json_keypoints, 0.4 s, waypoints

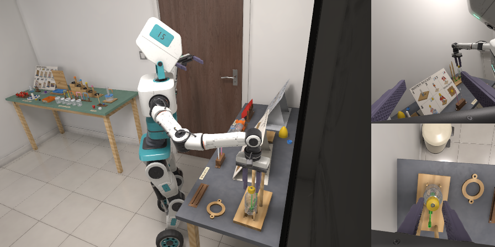R 434 -643 188, 0 0 -100, -83 56 0, 42. L 290 254 515, 44 -89 -10, -89 -43 -12, 128. Base. Camera 156 -1478 987, 2 88 -47, 99 -7 -9
{"right": {"points": [434.4, -642.0, 308.1, 459.6, -660.1, 188.0, 408.1, -624.9, 188.1]}, "left": {"points": [237.0, 360.6, 527.5, 224.0, 221.9, 506.2, 356.3, 285.7, 524.0]}, "base": [0.0, 0.0, 0.000]}

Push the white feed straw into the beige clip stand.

{"right": {"points": [431.8, -641.6, 359.3, 457.0, -650.7, 239.8, 413.4, -629.8, 238.8]}, "left": {"points": [236.9, 360.8, 527.4, 223.9, 222.1, 506.1, 356.2, 285.9, 523.9]}}
